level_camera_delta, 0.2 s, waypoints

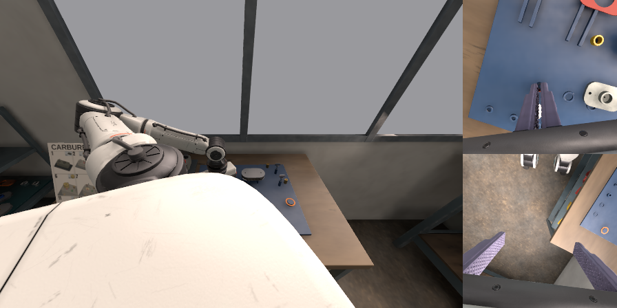R 347 164 46, 0 100 0, -34 0 94, 128. L -49 545 392, 0 100 0, 86 0 51, 5. Base. Head 70 38. Camera 587, 0 62 79, 100 0 0

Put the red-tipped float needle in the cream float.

R500500500 L493479513500500500501 B500500500 E500500
